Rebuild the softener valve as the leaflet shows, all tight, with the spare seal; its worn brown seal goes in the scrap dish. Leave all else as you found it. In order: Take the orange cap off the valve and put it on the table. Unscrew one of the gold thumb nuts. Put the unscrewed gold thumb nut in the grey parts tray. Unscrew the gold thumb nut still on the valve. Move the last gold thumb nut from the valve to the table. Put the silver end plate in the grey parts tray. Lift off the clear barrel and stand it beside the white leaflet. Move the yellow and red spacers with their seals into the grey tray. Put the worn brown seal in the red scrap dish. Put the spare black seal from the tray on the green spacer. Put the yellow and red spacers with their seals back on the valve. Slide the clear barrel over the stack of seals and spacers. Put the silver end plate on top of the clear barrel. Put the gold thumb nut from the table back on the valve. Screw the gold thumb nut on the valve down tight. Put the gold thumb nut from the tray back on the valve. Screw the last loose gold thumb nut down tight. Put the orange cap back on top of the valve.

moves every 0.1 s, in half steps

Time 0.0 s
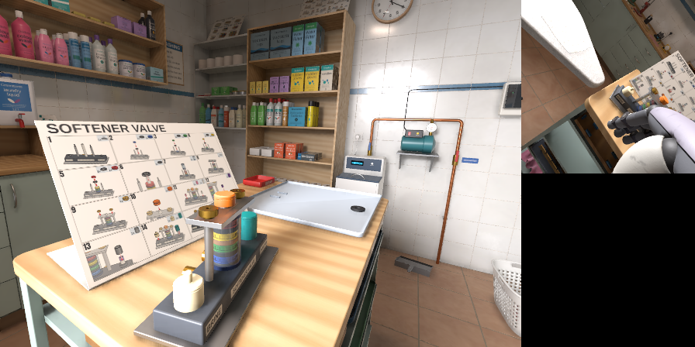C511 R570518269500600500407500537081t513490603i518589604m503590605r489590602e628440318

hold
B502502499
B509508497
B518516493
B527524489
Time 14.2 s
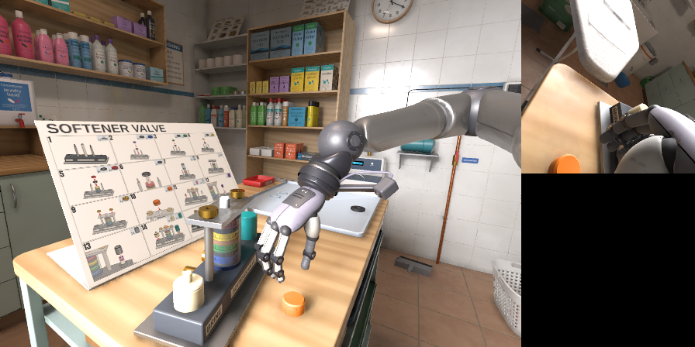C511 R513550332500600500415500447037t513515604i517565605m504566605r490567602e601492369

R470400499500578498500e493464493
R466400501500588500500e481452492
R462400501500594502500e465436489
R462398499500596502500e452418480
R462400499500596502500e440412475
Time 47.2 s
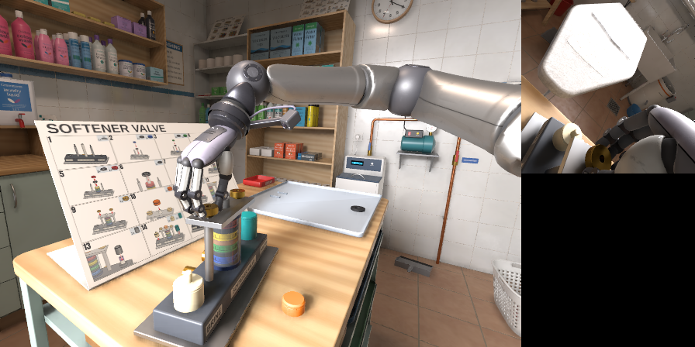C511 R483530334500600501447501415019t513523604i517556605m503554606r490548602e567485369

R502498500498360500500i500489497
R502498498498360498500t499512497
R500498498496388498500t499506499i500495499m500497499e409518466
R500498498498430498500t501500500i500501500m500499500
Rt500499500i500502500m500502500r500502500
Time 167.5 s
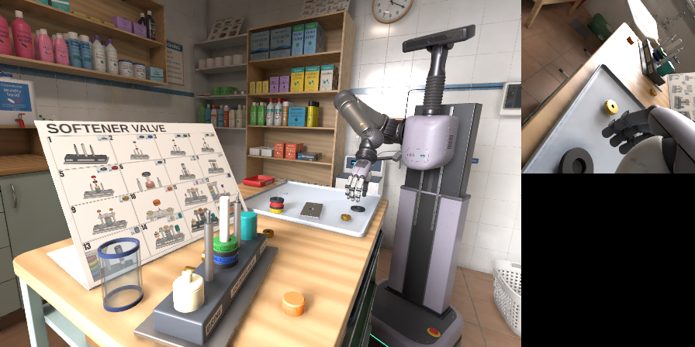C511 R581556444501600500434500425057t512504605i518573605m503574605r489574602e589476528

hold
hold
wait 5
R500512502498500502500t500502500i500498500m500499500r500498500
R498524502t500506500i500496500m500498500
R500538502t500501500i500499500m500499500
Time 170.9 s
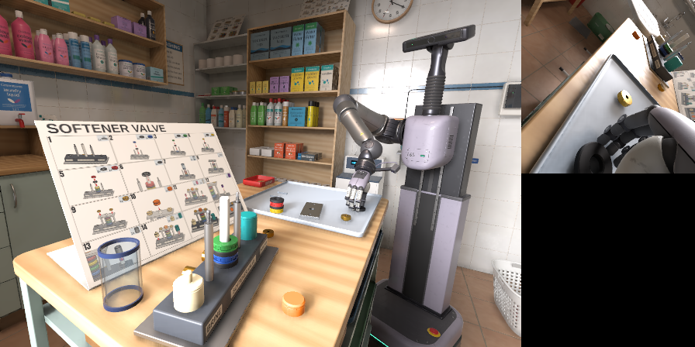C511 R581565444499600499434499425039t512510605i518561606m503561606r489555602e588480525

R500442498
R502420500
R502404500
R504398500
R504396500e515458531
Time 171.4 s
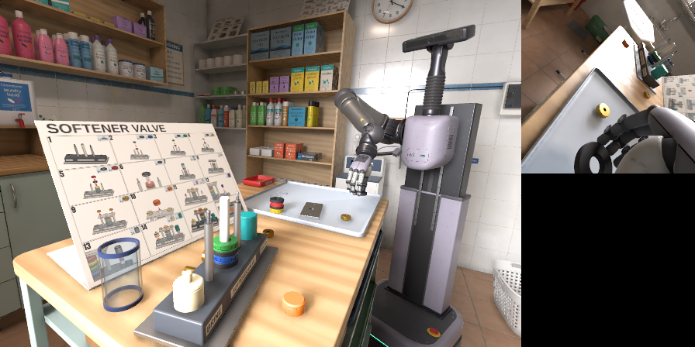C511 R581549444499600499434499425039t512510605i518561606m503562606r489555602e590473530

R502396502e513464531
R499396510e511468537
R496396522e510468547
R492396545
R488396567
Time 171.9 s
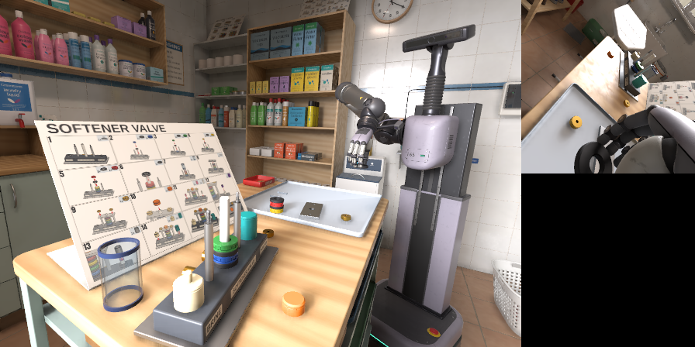C511 R580528447499600499434499425039t512510605i518561606m503562606r489555602e592465539

R483398580502500498500
R485402576
R489422555e507496562
R495444533
R497470514
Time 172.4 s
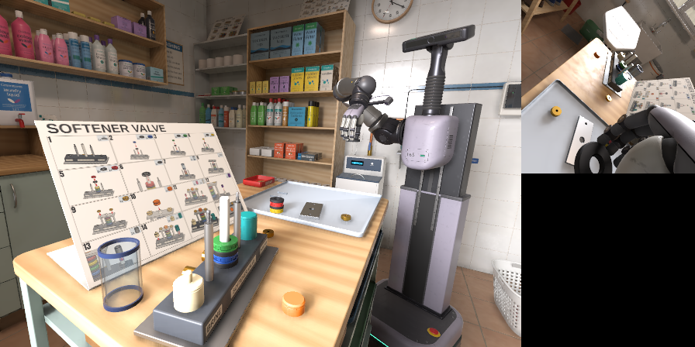C511 R577510461500600500434500425039t512510605i518561606m503562606r489555602e594462554

R500484504
hold
hold
hold
hold
B499505494
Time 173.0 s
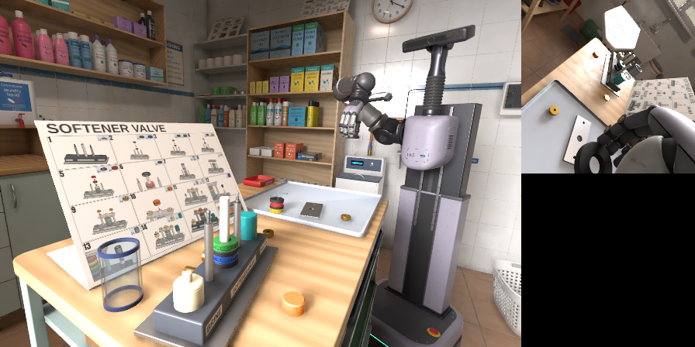C511 R576508462500600500434500425039t512510605i518561606m503562606r489555602e594462555

B497514484
B496525471
B494534460
B493543449
B492551440
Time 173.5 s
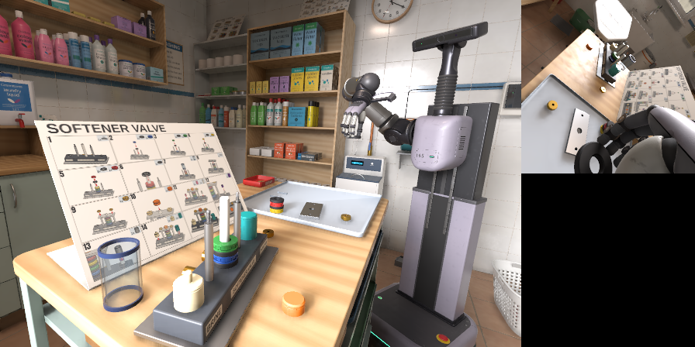C511 R579508464500600500426500433039t512510605i518561606m503562606r489555602e608462555

B492558432
B492563426
B492567421
B491569418
B491570418
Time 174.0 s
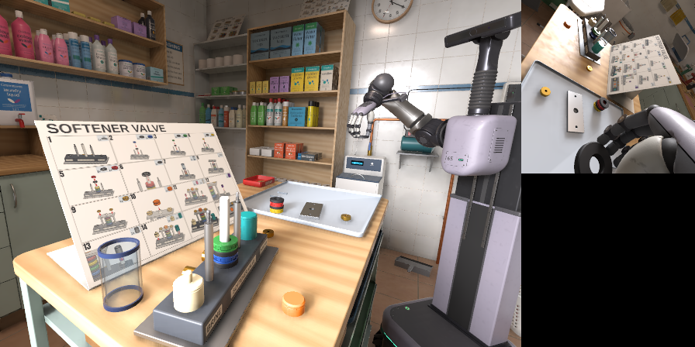C511 R588508470500600500411500455039t512510605i518561606m503562606r489555602e639462550

B491568420
B492566423
B492561428
B493556434
B493548443
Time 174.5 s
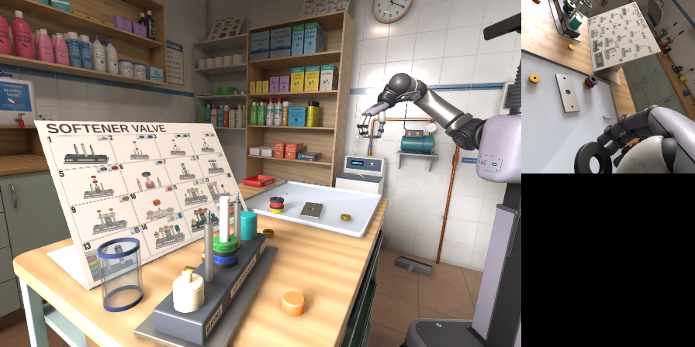C511 R598508472500600500402500480039t512510605i518561606m503562606r489555602e668462536

B494540453
B495530464
B496520475
B498510487
B500504496
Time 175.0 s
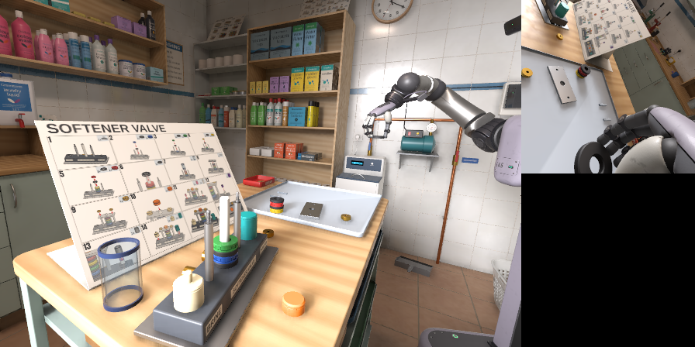C511 R602508472500600500400500492039t512510605i518561606m503562606r489555602e680462527

B502505499
B504510498
B506515497
B507520495
B509526494
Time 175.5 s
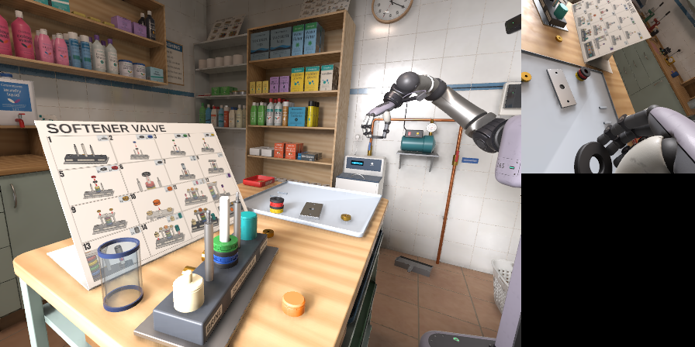C511 R599508469500600500400500493039t512510605i518561606m503562606r489555602e677462522

B511531492
B513535491
B515538490
B517543489
B518547488
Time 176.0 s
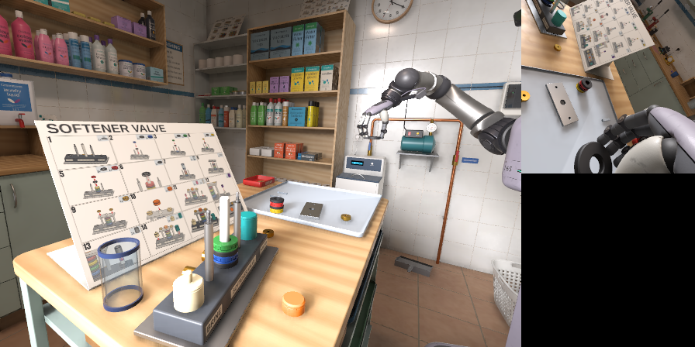C511 R590508456500600500400500496039t512510605i518561606m503562606r489555602e670462507

B519551487
Rt499506499i499497499m501497499 B521554487
B522558486
B523561485
B524563483
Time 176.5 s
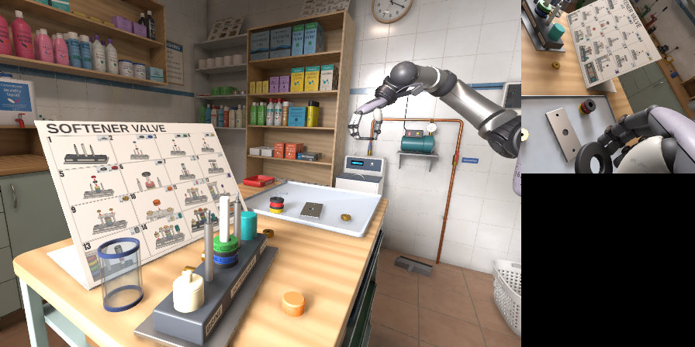C511 R576508436500600500400500501038t511510604i517561605m504561606r489555602e658462483

B525565483
B526568483
B527570482
B528571482
Rt501505500m500498499 B528572482
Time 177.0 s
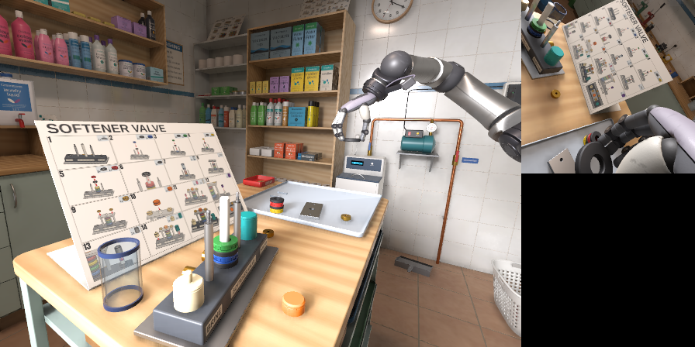C511 R557508412500600500400500508038t511510604i517561605m504561606r489555602e642462454

B528573482
B528573481
B529573481
B529573481
B528573482
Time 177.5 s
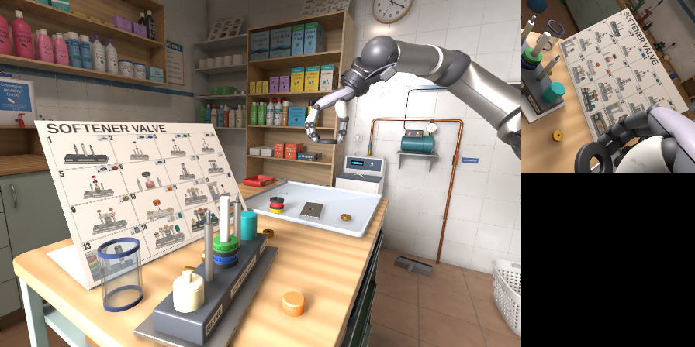C511 R534508389500600500401500514039t512510604i517561605m504561605r489555602e622462425

B527571482
B527570482
B526568482
B526567483
B525564484
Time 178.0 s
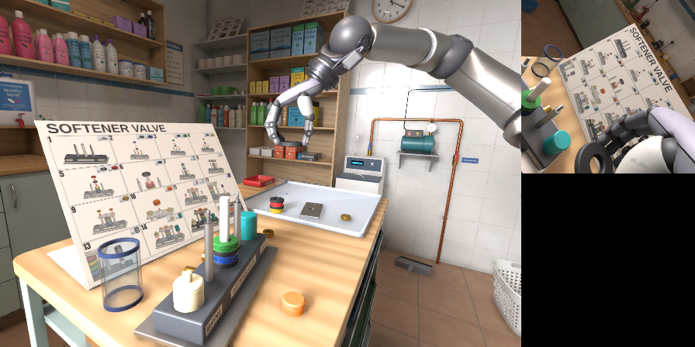C511 R512508368500600500402500521039t512510604i517561605m504561605r489555602e602462398

B524561485
B522558485
B521556486
B520552487
B518548488
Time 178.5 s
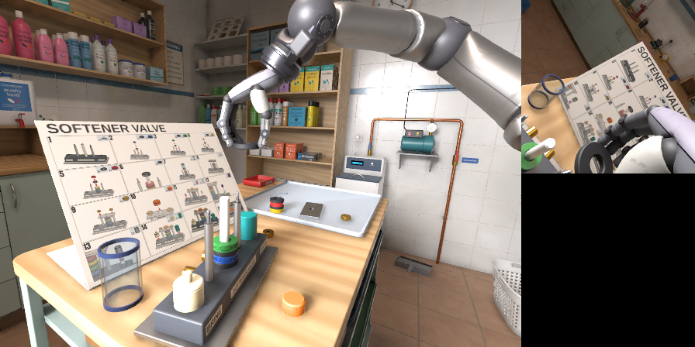C511 R492508351500600500403500526039t512510604i517561605m504561605r489555602e584462377

B517544488
B515541489
B514536491
B512531492
B510526493
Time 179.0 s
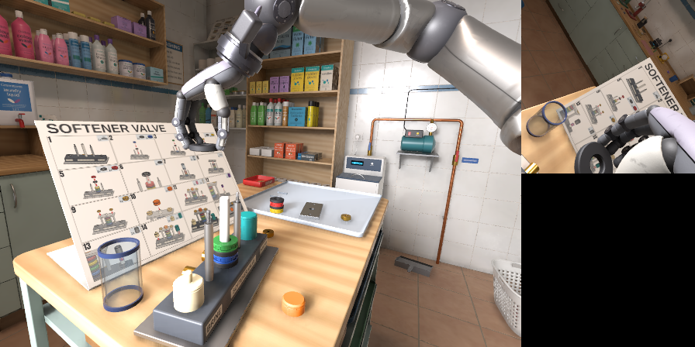C511 R478508341500600500404500529039t512510604i517561605m504561605r489555602e571462363

B508522495
B506517496
B504512497
B502507498
hold
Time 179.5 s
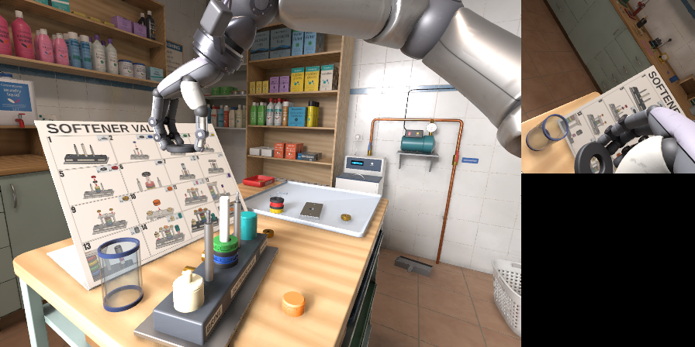C511 R473508337500600500405500531039t512510604i517561605m504561605r489555602e566462358

hold
hold
hold
hold
R500488496
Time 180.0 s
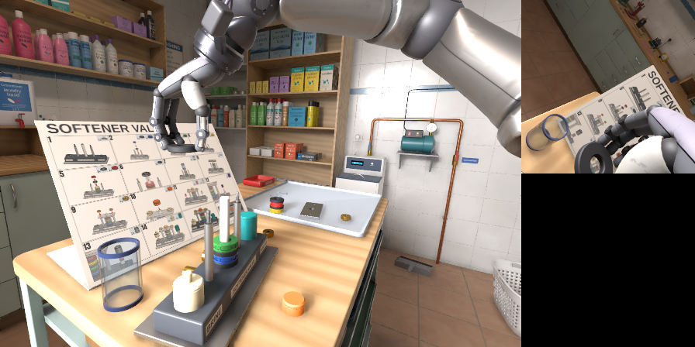C511 R473508337500600500405500531039t512510604i517561605m504561605r489555602e566462358

R502480498
R508484503
R517500511
R534530523500502500500
R551558536
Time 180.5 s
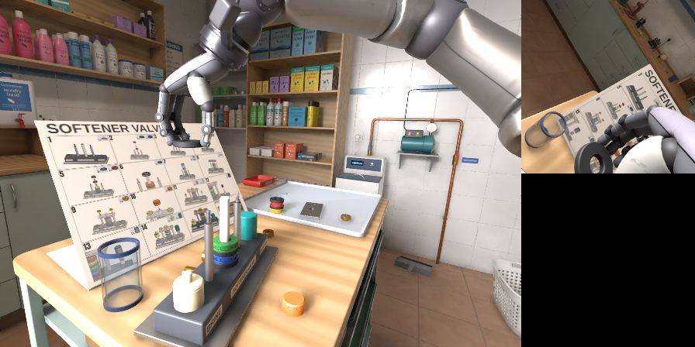C511 R475508339500600500405500531039t512510604i517561605m504561605r489555602e569463359

R560578539500504500500
R557584537e552544538
R540572525
R523556514
R508532505
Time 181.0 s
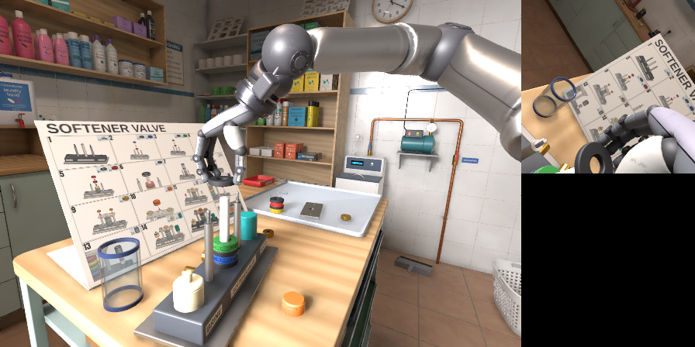C511 R485523346500600500405500532039t512510604i517561605m504561605r489555602e578470365

hold
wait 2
R500500498
hold
R500502498
R502508498
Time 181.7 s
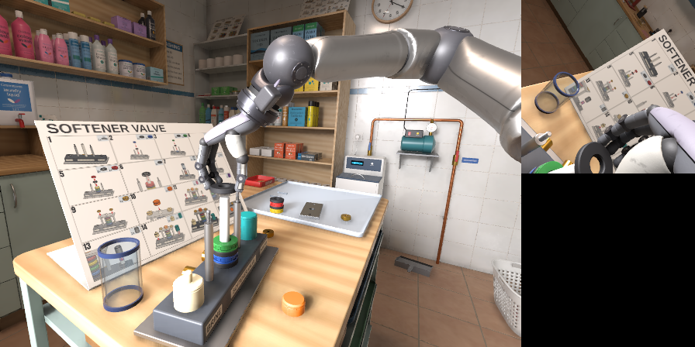C511 R486525346500600500405500532039t512510604i517561605m504561605r489555602e578471366

R502516498
R502520498
R500524496
R500530496
R500540496
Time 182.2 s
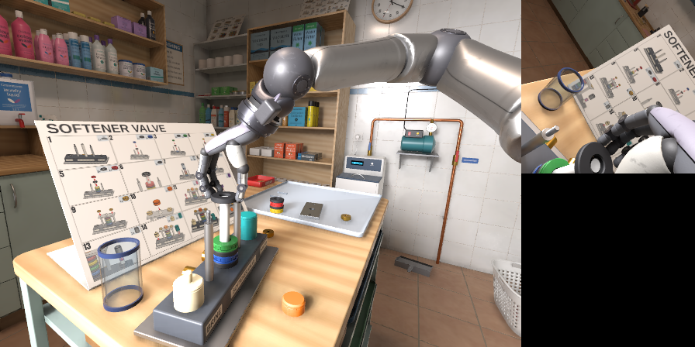C511 R486529346500600500405500532039t512510604i517561605m504561605r489555602e577471366

R500554498
R500564498
R500568498e483524512
R502562498
R502548498
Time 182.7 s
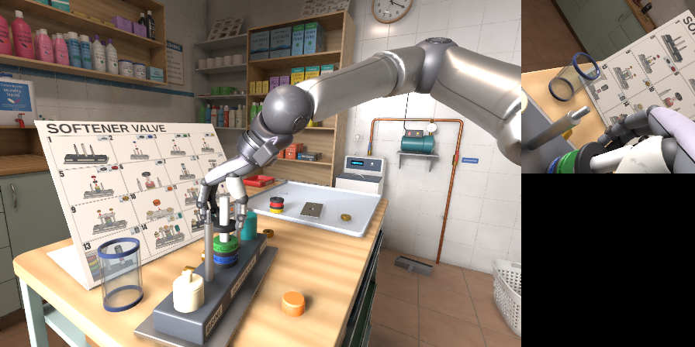C511 R486542346500600500405500532039t512510604i517561605m504561605r489555602e574475368

R500532498t500503500i500499500m500499500
R500516498t500499500i500499500m500499500
Rt500498500i500502500m500502500r500502500
Rt500497500i500503500m500503500r500503500
Rt500496500i500505500m500505500r500505500
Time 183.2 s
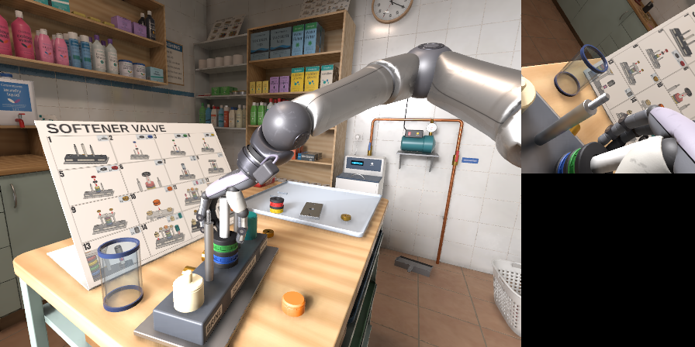C511 R486546346500600500405500532042t512508605i518562605m504563605r489557602e573476368

Rt500493500i500511500m500510500r500512500
Rt501495500i500511500m500511500r500517500
Rt501498500
hold
Rt500501500
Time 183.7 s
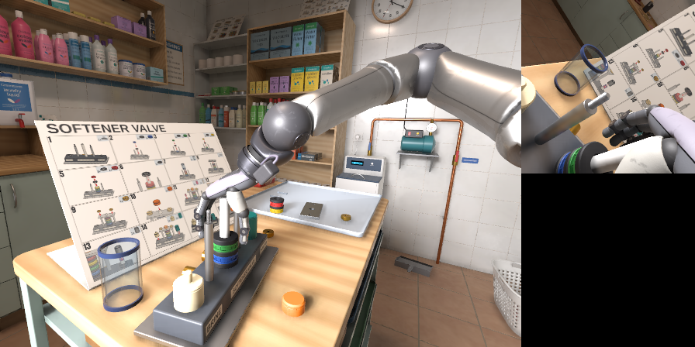C511 R486546346500600500405500532059t513503605i518574605m503575605r489574602e573476368

hold
hold
R500486498
R500470498
R500444502
R503426508r500499500
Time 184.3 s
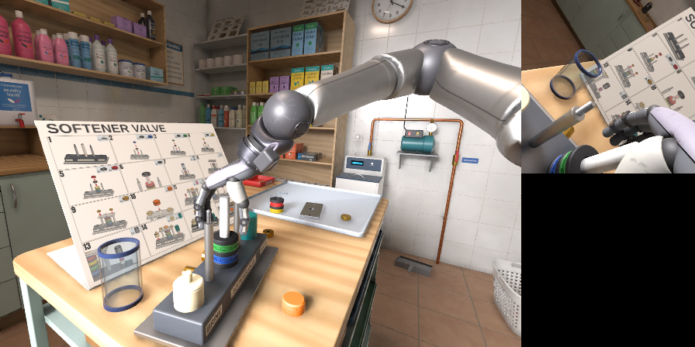C511 R486541346500600500405500533059t513503605i518575605m503575605r489575602e574475368

R508426525500502500500t500504500i500498500m500499500
R516436547502504500500t500502500i500499500
R525460576500506500500t500504500i500498500e551524512
R531478602500508500500t500499500i501500500m500499500e560538517
R537492619500510500500t500499500i500501500e562548519
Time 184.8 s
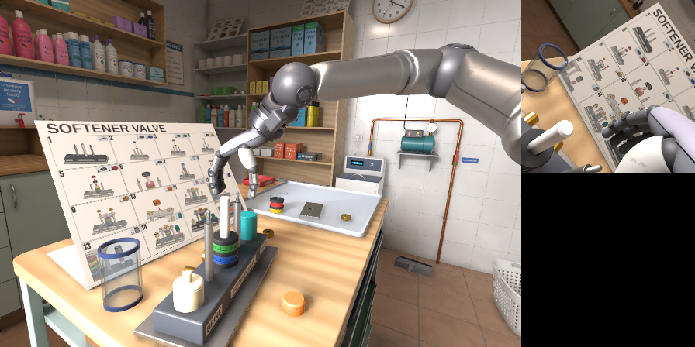C511 R490530360500600500407500536055t513506605i518573605m504574605r489574602e584476369

R539498627500512500500t500499500i500501500e558548515
R541498629502512498500e549546512
R542498631502512498500
R542498631502510500500
R540500631502510500500
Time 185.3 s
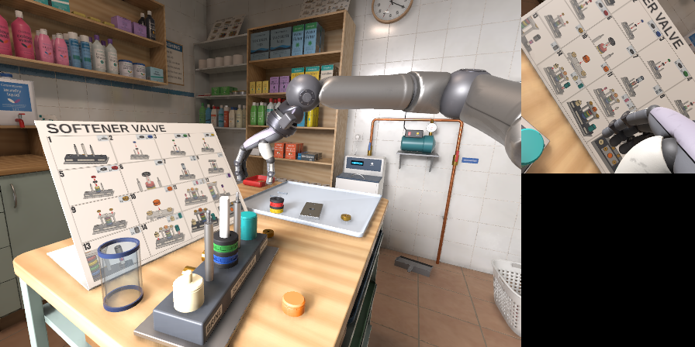C511 R499530387500600500410500543056t513505605i518574605m504574605r489574602e594485371

R540500631500510500500
R540504631500512500500
R542518631500512500500
R542538631502512500500
R541564629502512500500
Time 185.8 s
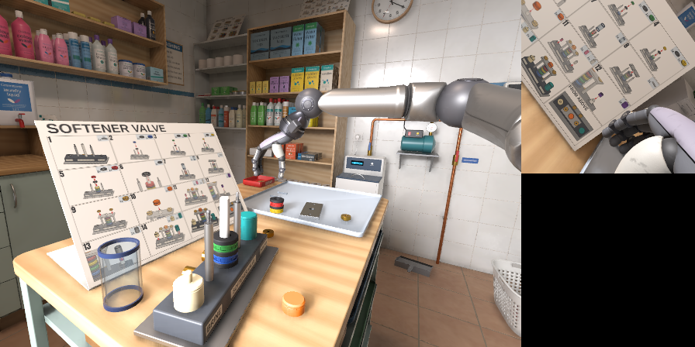C511 R507534415500600499413500550056t513505605i518574605m504574605r489574602e596489372

R539582625502510500500
R534592609502510500500
R526592590502508500500
R519578561
R511558535
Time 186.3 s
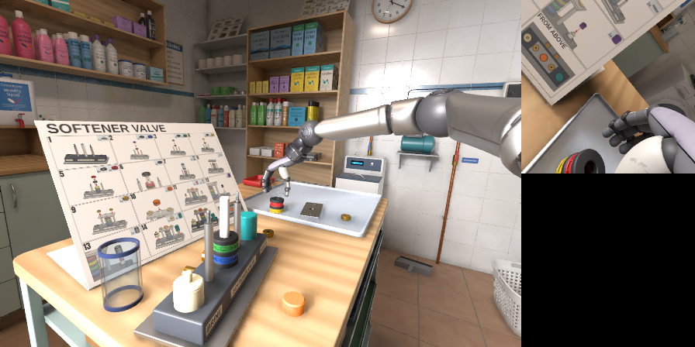C511 R513552435500600499416501555056t513505605i518574605m504574605r489574602e588494374

R505532516
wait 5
R500498496
hold
hold
hold
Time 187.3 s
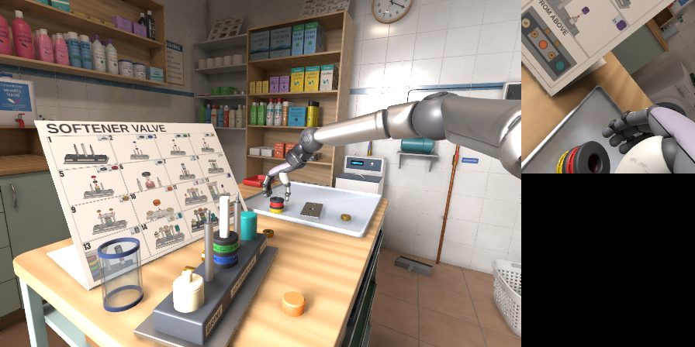C511 R514555436500600500416500555056t513505605i518574605m504574605r489574602e587495375

R500508498
R500520498
R502536498e498518502
R502544498e494522505
R502540498
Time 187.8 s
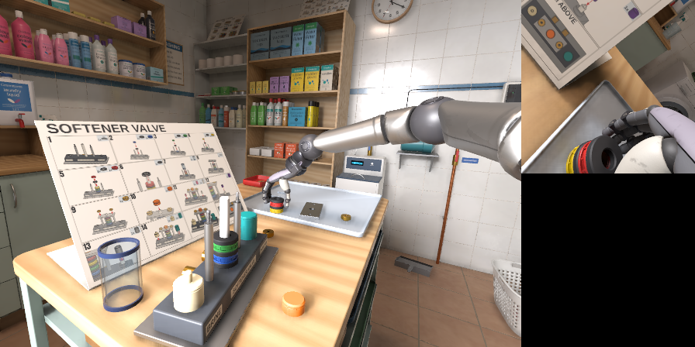C511 R514561436500600500416500555056t513505605i518574605m504574605r489574602e586498375

R500530498
R500516496
hold
hold
R500498498t500504500i500496500m500496500r500496500
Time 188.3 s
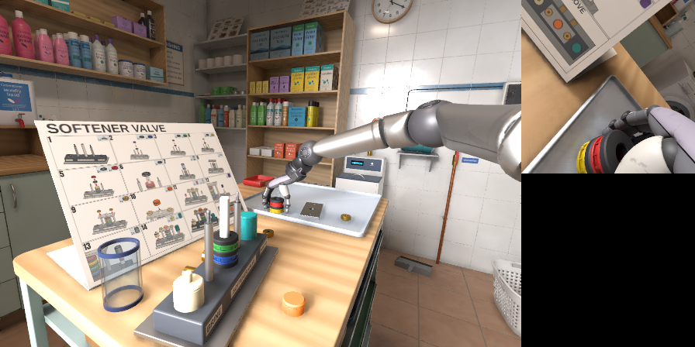C511 R514565436500600500416500555056t513505605i518574605m504574605r489574602e586499375

Ri500495500m500495500r500495500
Rt500505500i500495500m500495500r500495500
Rt500504500i500495500m500495500r500495500
Rt500504500i500495500m500495500r500495500
Rt500504500i500495500m500495500r500495500
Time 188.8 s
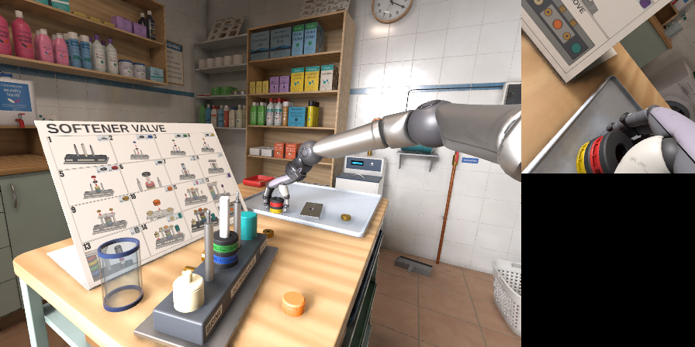C511 R514565436500600500416500555042t513512605i518566605m504566605r489566602e585499375

Rt500504500i500495500m500495500r500495500
Rt500504500i500495500m500495500r500495500
Rt500504500i500495500m500495500r500495500
Rt500502500i500499500m500499500r500495500
Rt500507499i500498499m500499499
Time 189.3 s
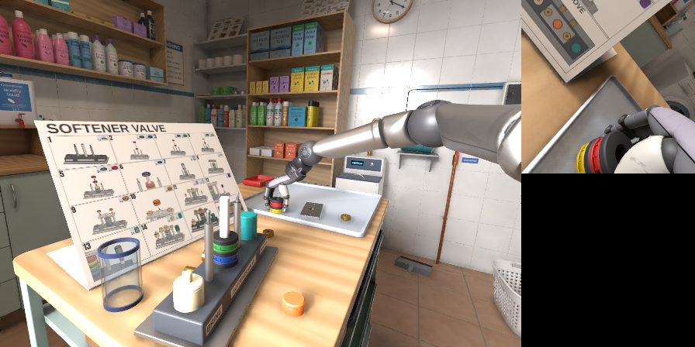C511 R514565436500600500416500555036t513513605i518562606m504562606r490559602e585499375

Rt501512498i500495499m500498499
Rt501514498i500494499m500497499
Rt501513498i500492499m500494499r500499500
Rr500498500
Rt500512498i499491499
Rr500498500
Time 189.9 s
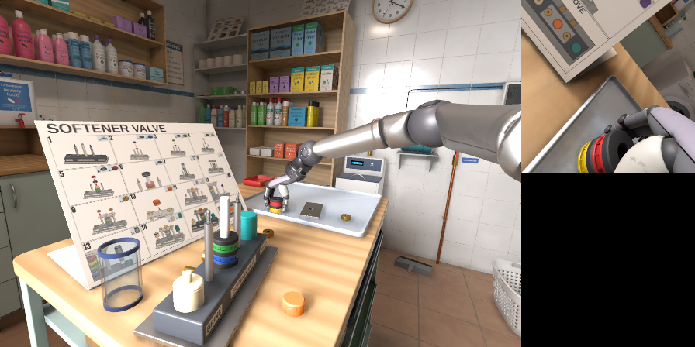C511 R514565436500600500416500555033t513516605i518561605m503562606r490556602e585499375

hold
hold
R500486498
R499470494
R496448482
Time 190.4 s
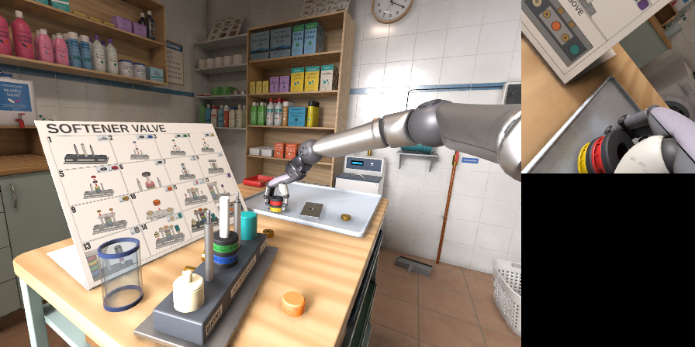C511 R514563436500600500416500555033t513516605i518561606m503562606r489555602e586498375

R491432467500498500500
R483420443500496500500
R477416422500494500500
R471416404500492500500e541480490
R471416394500490500500
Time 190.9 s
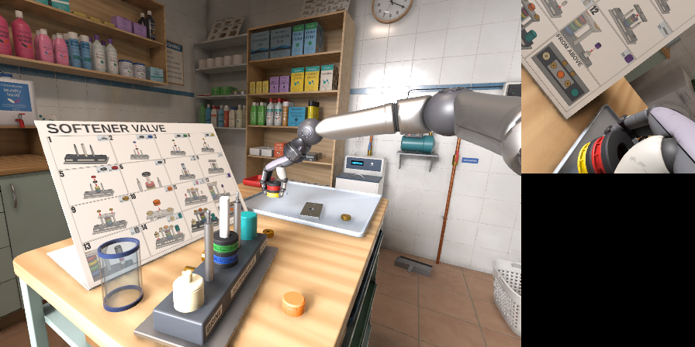C511 R510548425500600500415500553033t513516605i518561606m503562606r489555602e593493374

R468416390500490500500
R468416388500490500500
R466416389500490498500
R466416389500490498500
R466416389500490498500
